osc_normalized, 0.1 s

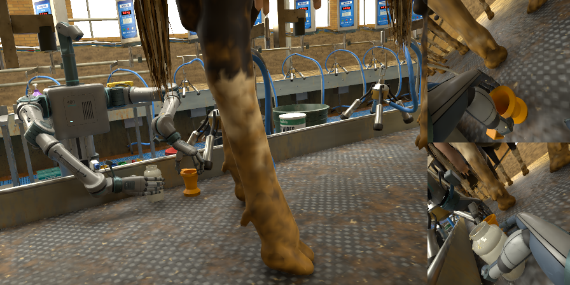R 588 134 221, -46 85 -25, 88 48 1, 89, tips 15 -4 122, 21 100 120, 4 101 123, -13 99 120, -28 97 101. L 646 277 235, -1 0 -100, -78 -63 1, 74, tips 15 -5 122, 21 -93 122, 4 -94 123, -12 -96 119, -28 -94 102. Camera 1968 -396 664, -84 51 -21, 53 84 -9

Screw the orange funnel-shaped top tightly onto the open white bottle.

[-0.001, 0.008, -0.004, 0.000, 0.000, 0.000, -0.85, -0.003, -0.020, -0.002, 0.000, 0.013, -0.004, 0.000, 0.010, 0.000, 0.000, 0.000, 0.000, 0.000, 0.000, 0.000, 0.000, 0.000, 0.000, 0.000, 0.000, 0.000, -0.75, 0.000, 0.000, 0.000, 0.000, 0.000, 0.000, 0.000, 0.000, 0.000, 0.000, 0.000, 0.000, 0.000, 0.000, 0.000]
